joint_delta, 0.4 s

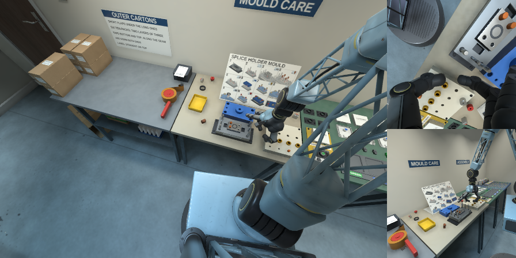R joints 25 17 11 140 -5 22 -34, 459 -103 76, 3 1 -100, 91 40 3, 24, tips 0 -24 158, 30 125 157, 0 23 160, -30 124 157. Torso joints 504. Base. Camera 7 212 788, 51 7 -86, 14 -99 0

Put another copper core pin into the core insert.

R613519481490501490397501t500500500i500500500m500500500r500500500
